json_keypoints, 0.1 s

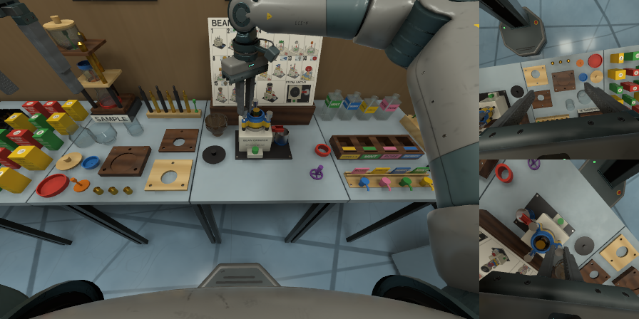R 624 -22 185, -1 0 -100, -57 82 0, 21. L 479 408 351, 0 0 -100, 0 100 0, 128. Base. Camera 131 1 544, 61 -1 -79, -1 -100 0
{"right": {"points": [624.5, -22.1, 304.5, 635.5, -38.9, 184.5, 612.1, -5.3, 184.6]}, "left": {"points": [478.7, 407.9, 471.4, 478.4, 481.7, 351.3, 478.6, 333.7, 351.5]}, "base": [0.0, 0.0, 0.000]}

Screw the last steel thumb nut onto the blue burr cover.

{"right": {"points": [624.6, -22.1, 294.6, 634.6, -37.3, 174.5, 613.4, -6.8, 174.6]}, "left": {"points": [478.7, 407.7, 471.3, 478.5, 481.6, 351.3, 478.7, 333.6, 351.4]}, "base": [-0.1, 0.1, 0.000]}
